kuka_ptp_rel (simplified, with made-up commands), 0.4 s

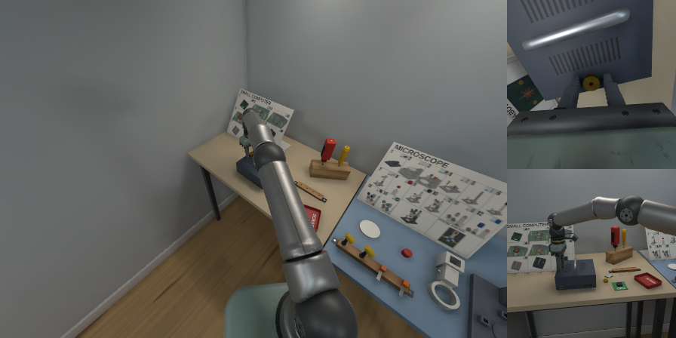R joints -11 70 -12 35 12 75 152, 761 97 89, 0 0 -100, -53 85 0, 37. Torso joints 587. Head -5 46. Camera 13 144 740, 69 -6 -72, -8 -100 0

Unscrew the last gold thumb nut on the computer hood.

GRIP(0.4)
